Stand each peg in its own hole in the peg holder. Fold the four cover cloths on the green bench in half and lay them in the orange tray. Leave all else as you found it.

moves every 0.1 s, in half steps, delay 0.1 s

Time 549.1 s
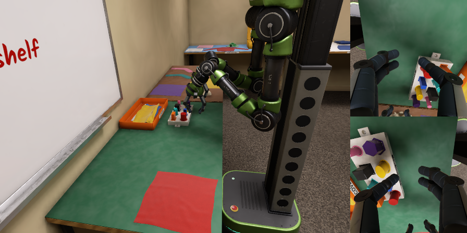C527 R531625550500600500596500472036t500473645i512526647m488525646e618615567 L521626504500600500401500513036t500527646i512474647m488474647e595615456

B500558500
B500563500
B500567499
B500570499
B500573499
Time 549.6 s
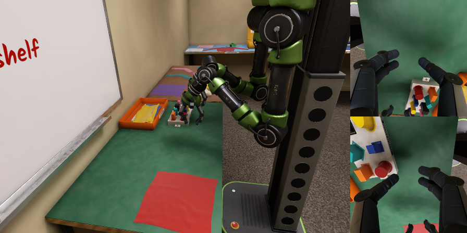C527 R524625520500600500596500471036t500473645i512526647m488525646e612615538 L514626473500600500401500513036t500527646i512474647m488474647e589615427

B500575500
B501576499
B501577499
B500577499
B500577500
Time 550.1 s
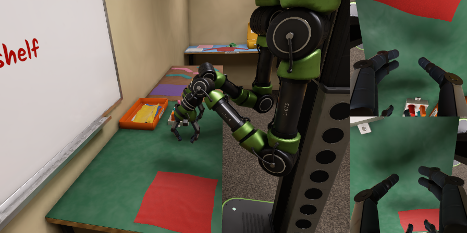C527 R515625482500600500596500471036t500473645i512526647m488525646e604615501 L506626436500600500401500513036t500527646i512474647m488474647e580615390

B500575499
B500573499
B500570499
B500567500
B500563500
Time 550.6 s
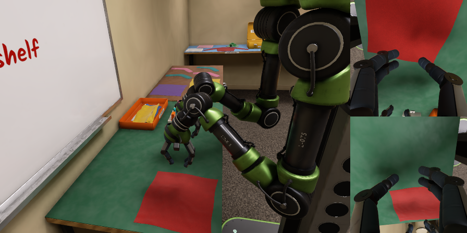C527 R508625446500600500596500471036t500473645i512526647m488525646e596615464 L498626399500600500401500513036t500527646i512474647m488474647e572615353

B500559499
B500554499
B500548500
B500542500
B500535500
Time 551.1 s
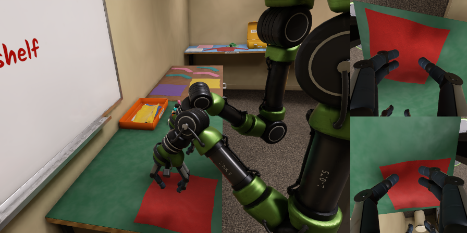C527 R501625418500600500596500471036t500473645i512526647m488525646e590615435 L491626372500600500401500514036t500527646i512474647m488474647e565615324

B500529499
B500522500
B500515500
hold
hold
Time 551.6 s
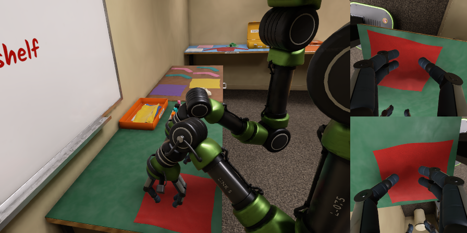C527 R499625407500600500596500471036t500473645i512526647m488525646e587615421 L489626360500600500401500514036t500527646i512474647m488474647e562615311

hold
hold
hold
hold
R504510499 L504510499500502500500
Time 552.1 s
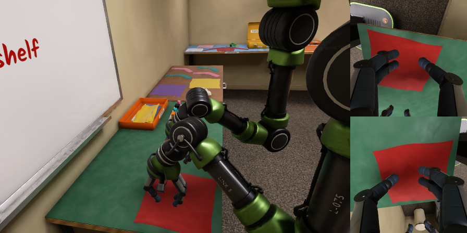C527 R499625407500600500596500471036t500473645i512526647m488525646e586615421 L489626361500600500401500514036t500527646i512474647m488474647e562615311

R509524504500498500500 L505524505500504500500t500499500
R515544511t500501500 L508544508500506500500
R518560514500496500500t500501500 L511560512500508500500i500501500m500501500
R522572516500496500500t500504500i500497500m500498500 L515574513500510500500
R522576514500496500500t500499500i500499500m500501500 L515576513502512500500
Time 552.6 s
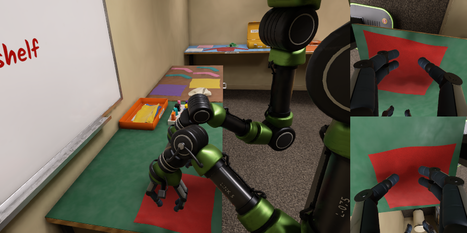C527 R501632409500600500596500472035t500474645i512526647m488525646e592614422 L490633362500600499401500517035t500526646i512475647m488475647e565615308

R519570510500496500500t500499500m500500501 L512570510502510500500
R514562507t500499500 L508560506502508500500
R509550504 L505550503
R504542501 L504542501
R502532502 L504532499500502502500
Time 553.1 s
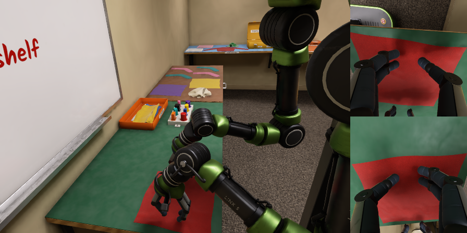C527 R504646411501600500597499474035t500474645i512525647m488525647e601613424 L492646364501600500403501523034t500526646i512475647m488475647e569614304

R502522500 L504524499
R502512500
hold
hold
hold
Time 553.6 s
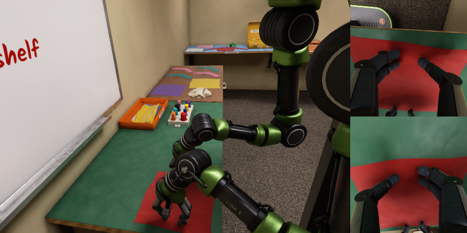C527 R504650411501600500597499474034t500474645i512525647m488525647e602613425 L492650364500600500403500524034t500526646i512475647m488475647e571614303

R502500500 L502500500
R502502500 L502502500
R502506500 L502506500
R502508500 L500508500
R502508500 L500508500
R502508500 L502508500
R502508500 L502508500
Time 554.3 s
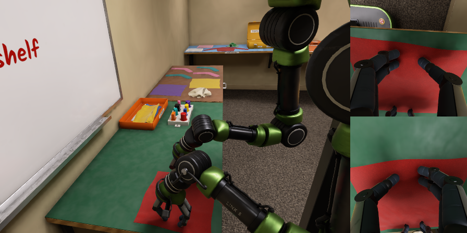C527 R504651411501600500597499474034t500474645i512525647m488525647e603613425 L492652364500600500403500524034t500526646i512475647m488475647e571614302

R502510500 L502510500
R502510500 L502508500
Li500499500
R500508500m500499500
R498508500t500504499i500497499m500496499 L498506500t500495499i500503500m500503500
R496508501t500509497i500493498m500492498 Lt500491498i500507499m500507499
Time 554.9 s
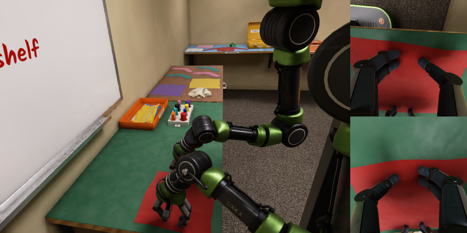C527 R504652411500600500597500474034t500474645i512525646m488525647e603613425 L492652364500600500403500524034t500526645i512475646m488475646e571613302

R494506501t500515496i500488497m500488497 L494506501t500485495i500511497m500511497
R494506501t500514496m500487497 L492506502t500486495i500513496m500513496
R490504502t500510497i500492498m500487497 L490506502500500500500t500489496i500511497m500513497
R490504502t500504499i500495499m500491498 L492502502t500506504i500497503m500498502
R492502502t500493504i500505503m500504502 L494502499t500508504i500495503
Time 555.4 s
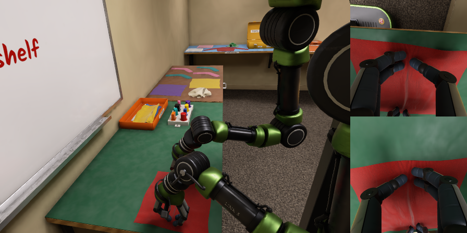C527 R503653411501600500597499474007t500490640i512513643m488515644e602613425 L491653364500600500403500524006t500509640i512488643m488486643e570614303

R494502501t500496503i500502502m500502502 L494504499t500502502i500498501m500499501
R494504501t500493504i500505503m500505503 L496508499t500502501i500498501m500498501
R494506501t500501501i500500501m500499501 L494508499t500497499i500502500m500502500
R492508502t500507498i500494499m500494499 L494508499t500492497i500507498m500507498
R492508502t500511495i500490497m500490497 L492508500t500489495i500510497m500510497
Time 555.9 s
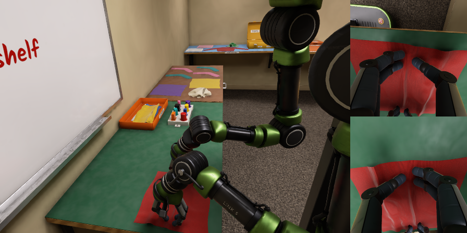C527 R502652411501600500597499474012t500487644i512515645m488516645e601613424 L490652364500600500403500524013t500514643i512485645m488483645e569614304

Rm500489497
Rt500505498m500491498 Lt500494498i500506499m500510498
Rt500500501i500499500m500495499 L496504501t500498500m500507499
Rt500497503i500501502m500497501 Lt500499501i500501500m500505500
Rt500495503i500503502m500499501 Lt500501502i500500501m500503501
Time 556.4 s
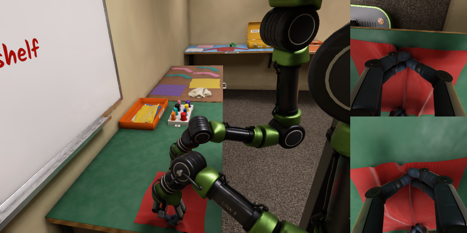C527 R501653411501600499597499474000t500496640i512507643m488511644e600613424 L489653364501600500403501524000t500504640i512494643m488490643e569614304

Rt500495503m500500502 Lt500503502i500499501m500500501
Lt500504503i500498502m500499502
Rt500497502i500504502m500501502 Lt500504503i500497502m500498502
Rt500496502 Lt500504502i500496502m500498502
hold
Lt500504502
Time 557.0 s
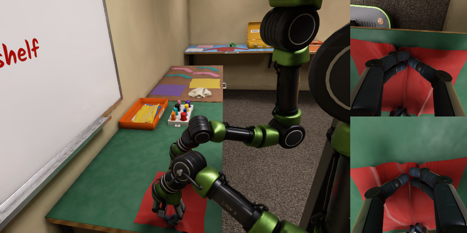C527 R501652411500600500597499474002t500491643i512509645m488511645e600613424 L489652364500600500403500524000t500508643i512493644m488490644e569614305

Rm500501501 Lt500504502m500498502
hold
Rm500502501 Li500497502m500497502
R500506500 Lt500504502i500497502
R500502500 L500502500
R500494500i500503501 L500496500
R500484500502500498500 L500486500
R500474500t500497501 L502478500m500498501
R500472498t500497501i500502501m500501501 L502474502500500498500t500503500i500498500m500499500
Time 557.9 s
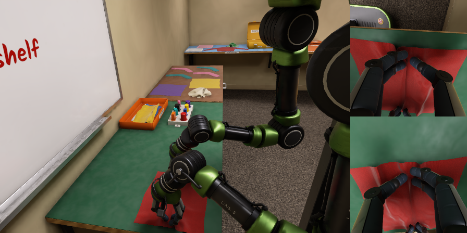C527 R501651411501600500597499474006t500489645i512511646m488513646e600613424 L488651365500600500403500524006t500511645i512490646m488488646e569614305

R500476498t500495501i500504501m500503501 L503478505t500504500i500496500m500498500
R500486498t500493501i500507501m500506501 L504486509t500507500i500492500m500494500
R497494497t500495500i500505500m500504500 L507494511t500505500i500495500m500496500
R497498497t500494500i500506500m500506500 L507498511t500507500i500493500m500494500
R497500497t500497500i500503500m500503500 L507500511
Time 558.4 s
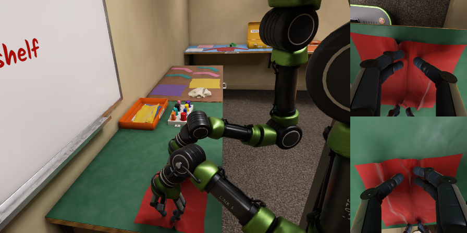C527 R500647411502600500597499474019t500482646i512517647m488517647e598614424 L489648366501600500403501524018t500518645i512483646m488483646e567614306

R499504496t500495500i500505500m500505500 L504504509t500504500i500495500m500496500
R500508498t500497500 L504508507m500497500
R502512498 L503512503
R502514500i500501500 L502512502
L502510500
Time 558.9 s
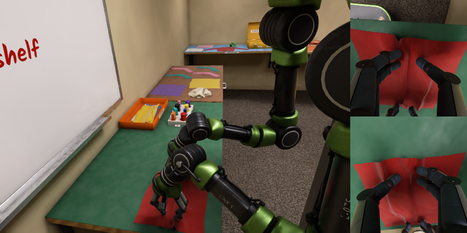C527 R500649411502600500597499474029t500477646i512522647m488523647e597614423 L490649368501600500403501524028t500523645i512478646m488478646e567614306

hold
hold
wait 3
R502502500 L502500500
R502504500 L502502500
R502506500 L502506500
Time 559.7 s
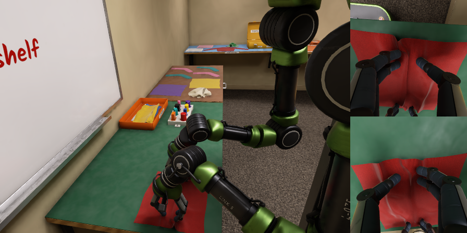C527 R500650411502600500597499474029t500476646i512523647m488523647e598614424 L490650368501600500403501524028t500523645i512478646m488478646e567614306

R502506500 L502508500
R502508500 L502508500
R502508500 L502506500
R502508500 L502506500
R502508500 L502508500
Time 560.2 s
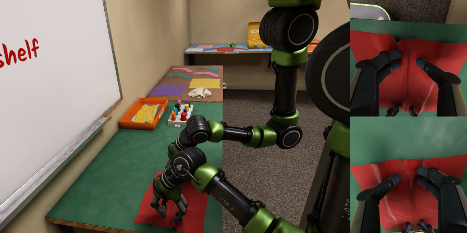C527 R500651411502600500597499474029t500476646i512523647m488523647e598614424 L490652368501600500403501524028t500523645i512478646m488478646e567614306

R502508500500500498500
L502506500t500501501
Rt500502499i500498499m500498499 Lt500499500i500501500m500501500
R502506500t500506498i500495498m500494498 Lt500493498i500505499m500506499
Rt500511497i500492498m500491498 Lt500488496i500510497m500510497
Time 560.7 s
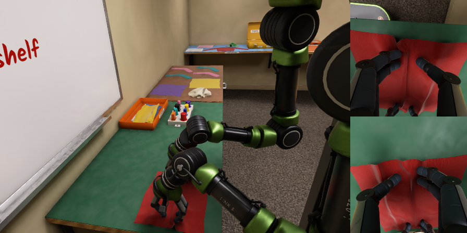C527 R500652411501600500597499474029t500477645i512522646m488523647e598614424 L490652368501600500403501524028t500522645i512478646m488478646e567614306

Rt500514496i500490498m500489497 Lt500486495i500511497m500512497
Rt500512496i500492498 Lt500490497i500509498
Rt500508497i500493498m500493498 Lm500509498
R500502500t500491505i500506503m500505503 L500502500t500498501m500505500
R500500500t500489505i500509504m500507503 L500500500t500502502i500500501m500502501
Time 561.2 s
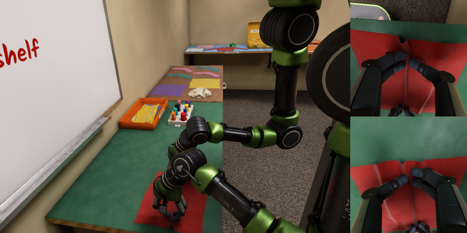C527 R500653411502600500597498474003t500491640i512511644m488511643e598614424 L490653368501600500403501524002t500508640i512490643m488488644e567614306

R502500500m500508503 Lt500501502i500500501m500501501
Rt500491503i500508503m500507503 Li500501501m500502500
Rt500492503i500508502m500506502 Lt500499500
Rt500492503 Lt500498500i500502500m500503500
Ri500507501m500505501 Lt500499500m500502500
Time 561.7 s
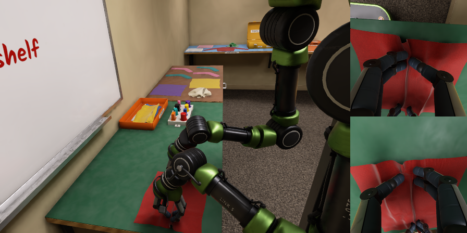C527 R500652411502600500597498474017t500483645i512517646m488517646e598614424 L490652368501600500403501524001t500509642i512490644m488490644e567614306

Rt500492502 Lt500501501i500500501m500500501
Ri500504501 Lm500499501
Rt500492502 Lt500503502i500499501m500498501
Rt500492502i500502501 Li500498501m500498501
Rt500492502i500501501 Lt500503501
R500504500t500496501i500499500m500499500 Lt500501501i500500501m500500501
R500500500i500498500 Lt500499500i500502500m500502500
R500494500t500495501i500499500m500499500 Lt500498500
R500486500i500499500 Lt500498499i500503499m500502499
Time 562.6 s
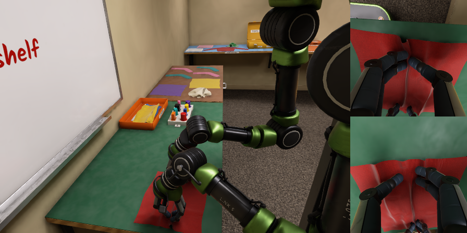C527 R500652410502600500597498474022t500481645i512520647m488520647e598614424 L490652368501600500403501524000t500508643i512491645m488491645e567614306

R500480500t500495501i500501500m500501500 Lt500498499m500503499
R499480496t500500499
R499484494i500502500m500502500
R498492492
R498496490t500499500i500503500m500503500 Lm500501500
